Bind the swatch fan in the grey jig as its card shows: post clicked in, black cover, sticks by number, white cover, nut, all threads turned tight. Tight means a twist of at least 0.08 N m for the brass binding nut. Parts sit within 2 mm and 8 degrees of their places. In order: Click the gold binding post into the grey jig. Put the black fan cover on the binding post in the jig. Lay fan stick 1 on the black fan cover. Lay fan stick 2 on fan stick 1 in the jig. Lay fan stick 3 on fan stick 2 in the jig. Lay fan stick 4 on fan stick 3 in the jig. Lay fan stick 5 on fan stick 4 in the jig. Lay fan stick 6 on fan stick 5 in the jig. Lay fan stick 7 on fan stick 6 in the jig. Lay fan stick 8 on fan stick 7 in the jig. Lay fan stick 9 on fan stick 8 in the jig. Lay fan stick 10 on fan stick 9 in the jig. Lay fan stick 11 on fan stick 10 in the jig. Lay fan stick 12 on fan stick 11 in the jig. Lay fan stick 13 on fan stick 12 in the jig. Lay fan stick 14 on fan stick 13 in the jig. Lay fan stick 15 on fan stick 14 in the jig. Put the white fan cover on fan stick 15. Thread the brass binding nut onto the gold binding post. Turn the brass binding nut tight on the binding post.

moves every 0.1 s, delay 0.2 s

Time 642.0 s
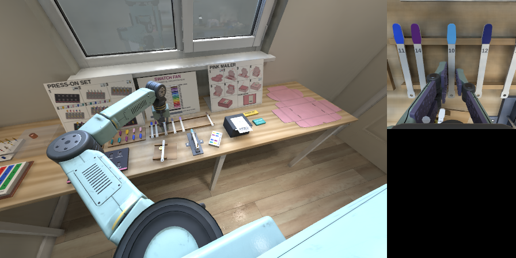C548 R457638382500600500596500527014e421576299

R500500500500499500492
hold
R500500500500500500500
hold
hold
hold
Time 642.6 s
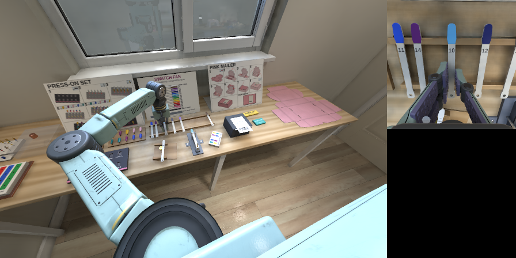C548 R457638382500600500596500528010e421576299

R500495500
R500487500
R500475500
R502464499e501484500
R509462495e501486500
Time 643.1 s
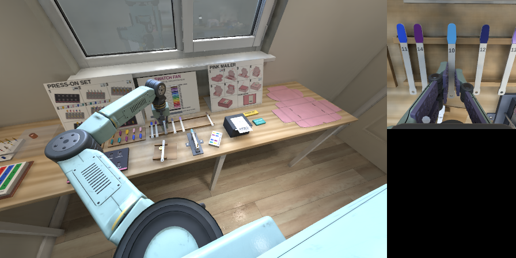C548 R457633382500600500596500528010e421573299

R519468489e502486501
R529480483
R538492478
R542497475
R545500473
